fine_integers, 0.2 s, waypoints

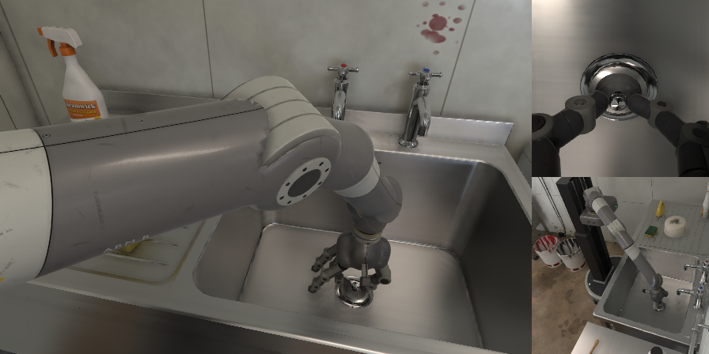R 637 -395 33, 7 0 -100, 0 100 0, 19, tips 0 -24 175, 30 97 176, 0 18 177, -30 97 176. Camera 66 -318 734, 79 19 -58, 22 -97 -1
63656,-39542,3275,6,30746,14,1887,0,-2443,17505,3034,9672,17594,0,1774,17652,-3034,9672,17595

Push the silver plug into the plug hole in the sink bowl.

63661,-39549,3358,7,30745,7,3384,0,-3443,17605,3034,11072,16794,0,2974,17752,-3034,11072,16795
